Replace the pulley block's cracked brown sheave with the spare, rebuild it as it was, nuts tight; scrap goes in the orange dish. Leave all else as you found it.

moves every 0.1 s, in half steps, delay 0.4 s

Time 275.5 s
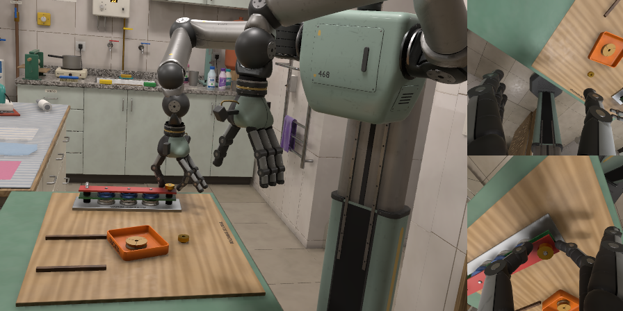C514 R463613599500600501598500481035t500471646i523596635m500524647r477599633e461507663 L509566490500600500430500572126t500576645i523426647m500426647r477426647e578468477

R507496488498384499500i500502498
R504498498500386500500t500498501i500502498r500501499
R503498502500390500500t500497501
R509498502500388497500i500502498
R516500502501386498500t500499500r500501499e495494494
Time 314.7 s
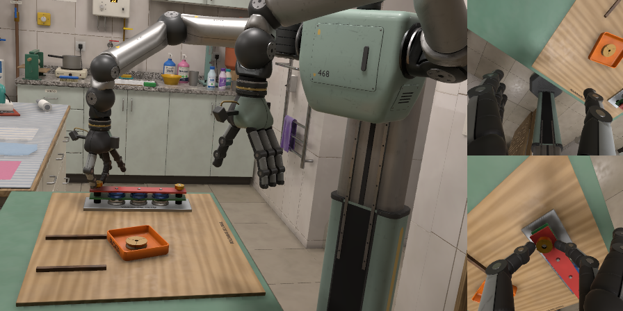C514 R414612587500600500517500599031t500475645i523602629m500523647r477603629e454503639 L509567489500600500430500571126t500576645i523426647m500426647r477426647e578468477

R503496500500436500500
R503496500500476500500
R502496501
hold
hold
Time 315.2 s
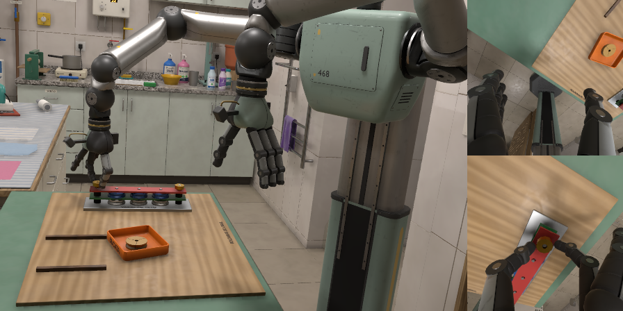C514 R413612587500600500425500566031t500475645i523602629m500523647r477603629e454500637 L509567489500600500430500571126t500576645i523426647m500426647r477426647e578468477

hold
R503498500500504500500t500503500m500496500
R503498500500514500500t500505500m500494500
R504498501500554500500
R504498501499596502500t500505500m500494500
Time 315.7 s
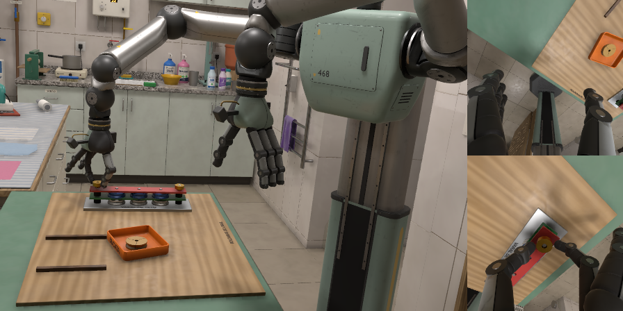C514 R413612587500600500418500558031t500475645i523602629m500523647r477603629e454499637 L509567489500600500430500571126t500576645i523426647m500426647r477426647e578468477

R504498501499616502500t500501500m500496499
R504498501500620500500t500505498i500497503m500490496r500496503
R504498501500620500500t500509496i500494505m500484493r500494505
R504498501500620500500t500511496m500483493r500494505
R504498501499620502500t500512496i500494505r500494505
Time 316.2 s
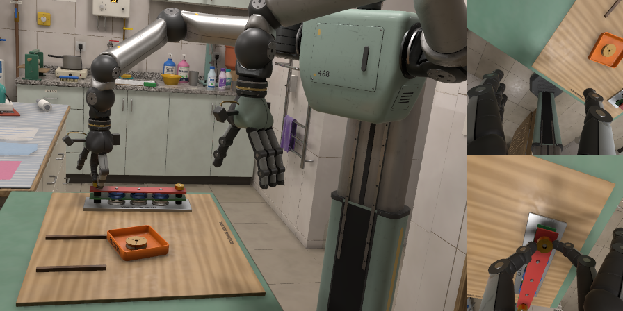C514 R413612587500600500456500590023t500478645i523602629m500519648r477603629e454501638 L509567489500600500430500571126t500576645i523426647m500426647r477426647e578468477

R504496501499620502500i500494505r500494505e498514499
R504496501499620502500i500493505r500493505
R503496500500620500500i500493505r500493504
R503496500500620500500r500493504
R503496500499620502500i500495503r500493504
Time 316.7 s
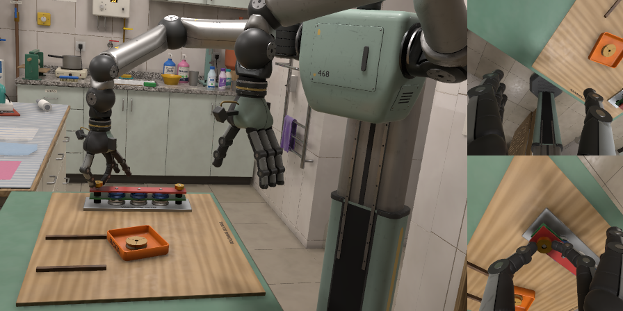C514 R414612587500600500562500579021t500478645i523596635m500517646r477596635e454507641 L509567489500600500430500571126t500576645i523426647m500426647r477426647e578468477

R503496500499620502500r500493504e501510496
R504496501497620500500r500493504
R503496500500620500500i500497502r500493504
R503496500500618500500
R504498501499620502500
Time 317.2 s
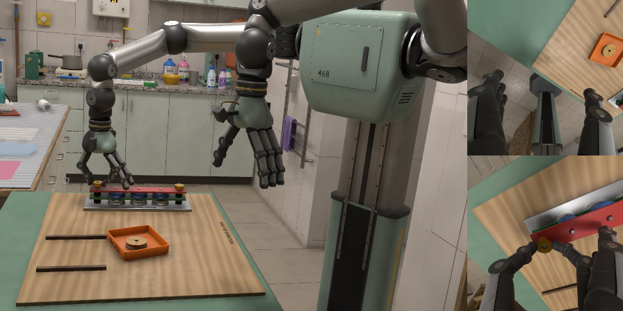C514 R414612586500600500598500479021t500479645i523588641m500517646r477586641e455511642 L509567489500600500430500571126t500576645i523426647m500426647r477426647e578468477

R504496501499620502500e499508494
R504496501500620500500
R503496500500618500500i500501499
R503496500499620502500
R504496501499618502500
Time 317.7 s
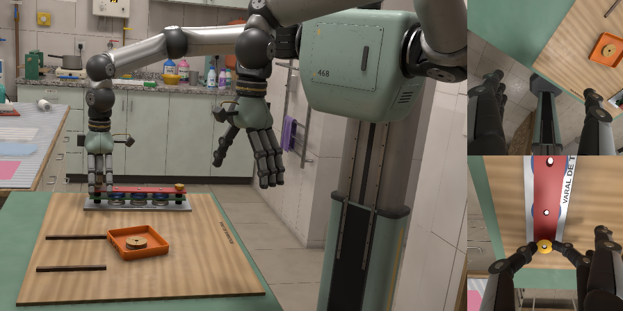C514 R413612586499600500523500403021t500479645i523584643m500517646r477578645e455514642 L509567489500600500430500571126t500576645i523426647m500426647r477426647e578468476

R504496501497620500500i500498501
R503498500499618502500e500508493
R503496500499618502500
R503496500499612502500
R503496500500572500500
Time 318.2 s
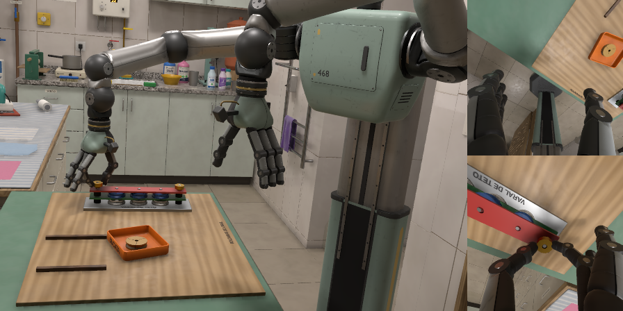C514 R413612586500600500423500437021t500479645i523585642m500518647r477578645e456517642 L509567489500600500430500571126t500576645i523426647m500426647r477426647e578468476

R504496498500526500500
hold
hold
R503496500500496500500t500508498i500499500m500487496
R504496498500488500500t500503499m500496499
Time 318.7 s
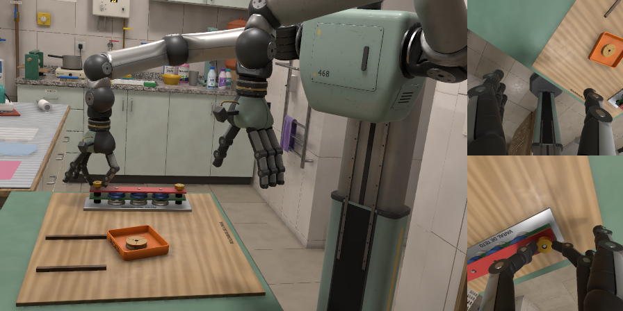C514 R413612587500600501402500518021t500479645i523583643m500518647r477578645e456520642 L509567489500600500430500571126t500576645i523426647m500426647r477426647e578468476

R504496498500452500500t500499500i500501500m500501500
R504498498500412500500i500501500
R504498501500392500500t500499500m500501500e496488495
R503498502500390500500t500499500
R503496502503388500500t500497500m500502500
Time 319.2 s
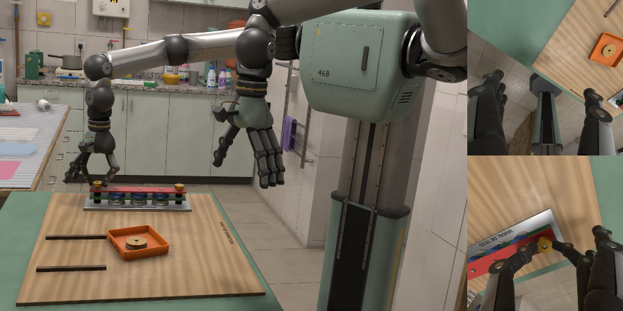C514 R413612586500600500401500511022t500479645i523581644m500518647r477578645e456520642 L509567489500600500430500571126t500576645i523426647m500426647r477426647e578468476

R504498501503388500500t500497500
R503498500500390500500i500504498m500503500r500504498
R503498500500388500500t500499500i500510494r500513492e496484492
R504496501500388500500i500510493m500502499r500514492
R504496501500390500500t500501500i500514490r500514492
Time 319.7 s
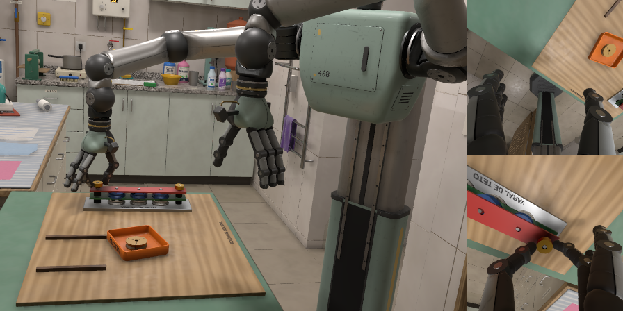C514 R414612586500600500437500422027t500476645i523583644m500521647r477578645e456517642 L509567489500600500430500571126t500576645i523426647m500426647r477426647e578468476

R506498502503388500500i500510492r500512491
R504498501503388500500r500510492
R503498500500390500500i500507494r500508494
R504498501500390500500i500504496
R505498504500388500500i500504496e498484493
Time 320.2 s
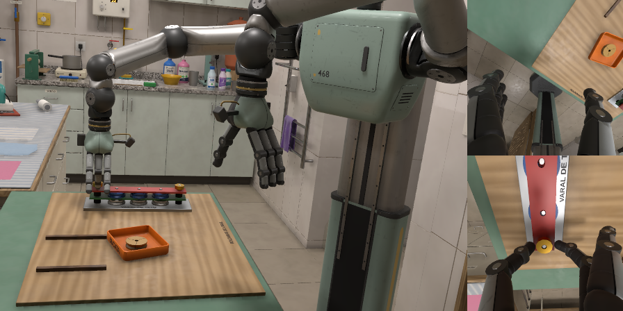C514 R414612586500600500536500407031t500474645i523593637m500523646r477593637e455514642 L509567489500600500430500571126t500576645i523426647m500426647r477426647e578468477

R503496502500390500500i500504496
R504496501502388501500i500504496r500502498
R503498500502388501500r500502498
R503498500500388500500
R502496501500390500500
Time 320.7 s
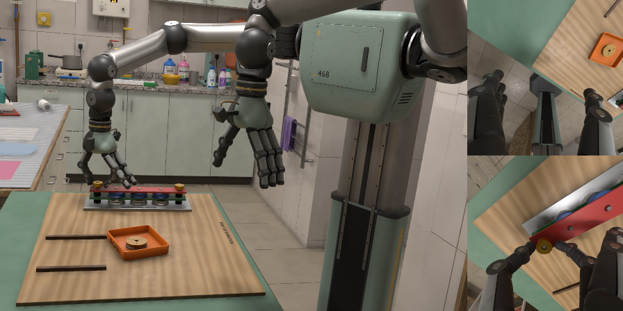C514 R414612587500600500599500484031t500475645i523598633m500524646r477601631e455511642 L509567489500600500430500571126t500576645i523426647m500426647r477426647e578468477

R503498502502390501500e494484485
R503498502502390501500i500504496
R503496500500388500500r500503497
R503498500501388498500
R501496498500388500500
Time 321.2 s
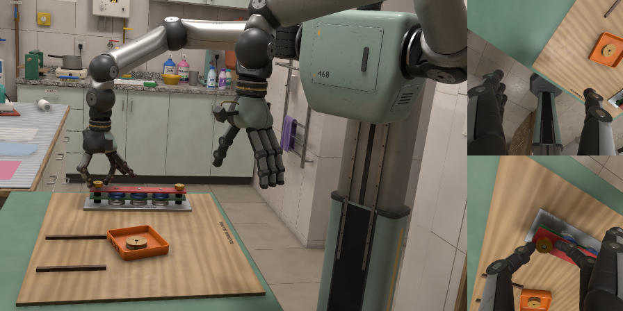C514 R414612587500600500564500577031t500475645i523598633m500524646r477601631e454508641 L509567489500600500430500571126t500576645i523426647m500426647r477426647e578468477

R502498501500388500500i500504496
R502498501502390501500e497478480
R503498500502398501500
R504494498500434500500
R504496501i500504496
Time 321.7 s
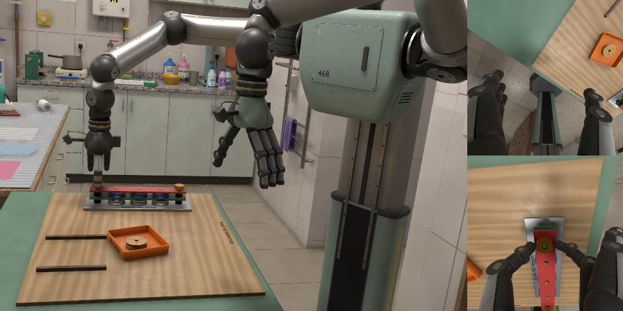C514 R413612587500600500466500594031t500475645i523598633m500524646r477601631e454504639 L509567489500600500430500571126t500576645i523426647m500426647r477426647e578468477

hold
hold
R502498501500504500500t500502500i500505496m500499500r500502498
R503498500500514500500t500505500m500496500
R506498499500554500500t500505500
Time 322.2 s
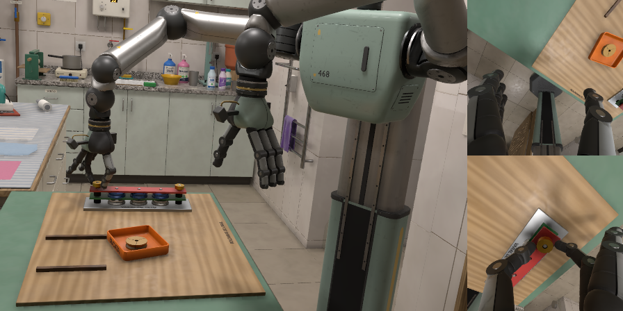C514 R413612587500600500418500558031t500475645i523598633m500524646r477601631e454500637 L509567489500600500430500571126t500576645i523426647m500426647r477426647e578468477

R504498501499596502500t500505500i500503497m500496500
R505498504499616502500t500501500m500496500
R503498502500618500500m500499501
R503498502500620500500t500505498i500501499m500495498r500502498
R503498500500620500500t500510497i500499501m500489496r500499501
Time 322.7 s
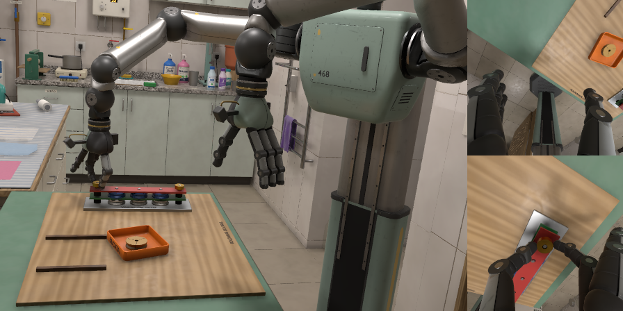C514 R414612586500600500438500578025t500478645i523601631m500521646r477600632e454501638 L509567489500600500430500571126t500576645i523426647m500426647r477426647e578468477

R504498501500620500500t500514495i500496503m500485494r500496504
R504498501500620500500i500494505r500493505e502510497
R504498501499620502500i500493505r500493505
R504496501500620500500i500493505r500493505
R504496501500618500500r500493504
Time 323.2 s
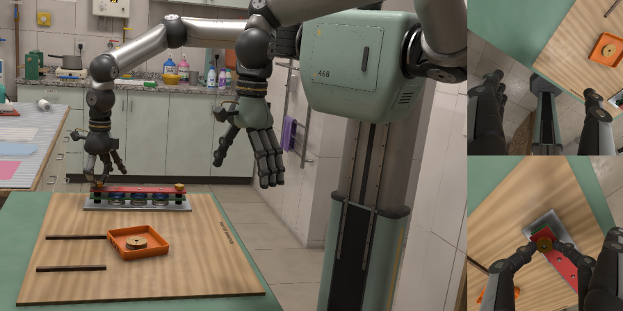C514 R414613587500600500543500590023t500478645i523599633m500519646r477599633e454506640 L509567489500600500430500571126t500576645i523426647m500426647r477426647e578468477

R504496501500618500500t500512496i500494504m500486495r500493504
R504496501500620500500r500494504
R504498501499622502500r500493504e499510494
R504496501499620502500
R504496501500618500500r500498501
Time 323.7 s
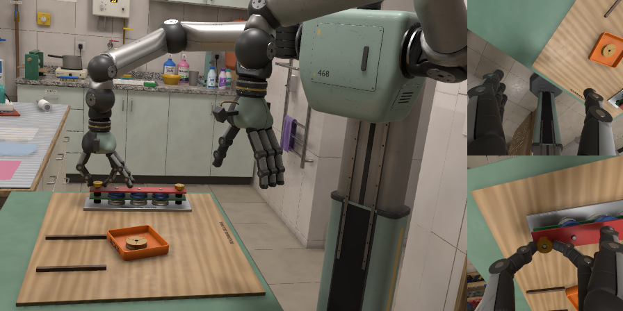C514 R414613586500600500600500501022t500479645i523590639m500518646r477588640e455510641 L509567489500600500430500571126t500576645i523426647m500426647r477426647e578468476

R504496501500620500500r500499500
R506496499500620500500
R506496499499620502500
R506496499499620502500r500497501
R504496498497620500500e499510492
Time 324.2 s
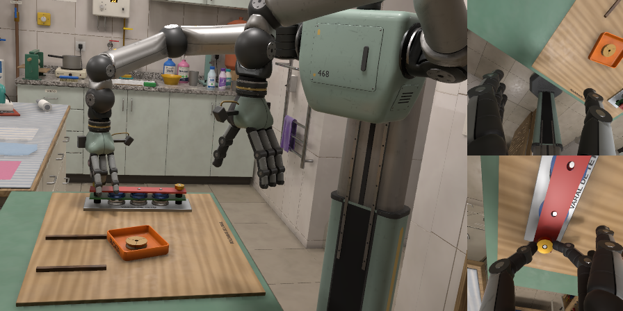C514 R413613586500600500544500410022t500479645i523586642m500519646r477581644e455513642 L509567489500600500430500571126t500576645i523426647m500426647r477426647e578468476

R504496498497620500500
R504496498499618502500
R503496500500618500500
R503496500500618500500
R504496498499610502500e501506496
